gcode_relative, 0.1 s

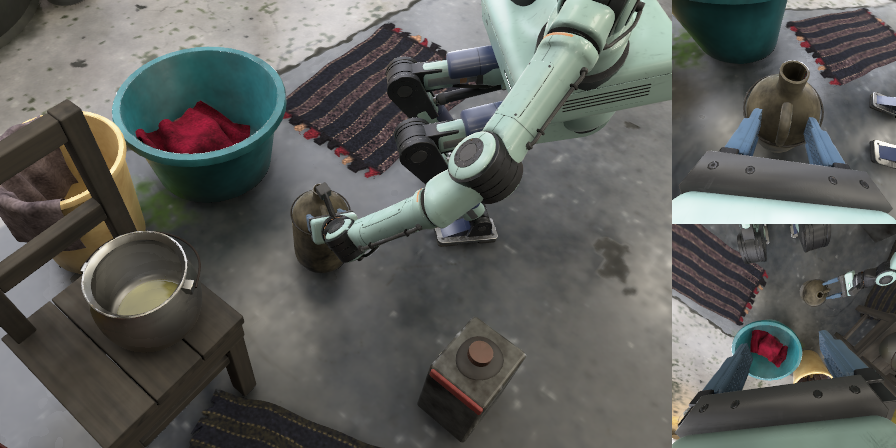R 372 -36 714, 0 0 -100, 0 100 0, 94. L 369 192 215, 16 -74 -65, -98 -20 -1, 60. Camera 391 966 1218, -4 -60 -80, -100 5 1

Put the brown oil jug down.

T2 G91 G1 X-1.2 Y5.3 Z4.4 A-0.5 B0.3 C0.0 S60.4
